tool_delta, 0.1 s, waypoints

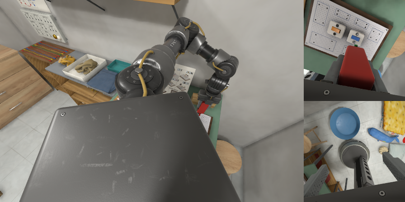R 325 277 -423, -1 100 0, -50 0 -87, 110. L 316 588 414, 0 100 1, 96 0 -29, 42. Base. Head 80 52. Camera 821, 0 79 61, 100 0 0

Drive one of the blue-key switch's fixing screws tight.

R498501500501501499500 L501498499500500500490 B500500500 E499500
